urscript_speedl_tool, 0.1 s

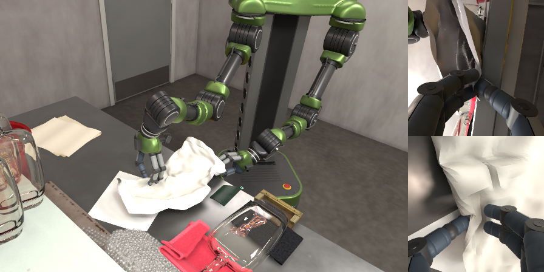R -123 621 691, 7 94 -34, 75 -27 -60, 16, tips 0 -16 144, 12 18 146, -12 16 146. L 94 644 792, -83 -15 -54, -13 99 -8, 0, tips 0 6 147, 12 -5 148, -12 -4 148. Camera 1403, 4 55 84, 100 -7 0

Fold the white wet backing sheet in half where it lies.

speedl(in_tool([0.000, -0.009, -0.005, -0.33, -0.01, 0.06]), a=5) # right
rq_move(235) # right
set_thumb([0.000, 0.000, 0.000]) # right
set_index([0.000, -0.011, 0.000]) # right
set_middle([0.000, -0.012, -0.005]) # right
speedl(in_tool([0.000, 0.000, 0.000, 0.00, 0.00, 0.00]), a=5) # left
rq_move(255) # left
set_thumb([0.000, 0.000, 0.000]) # left
set_index([0.000, 0.000, 0.000]) # left
set_middle([0.000, 0.000, 0.000]) # left
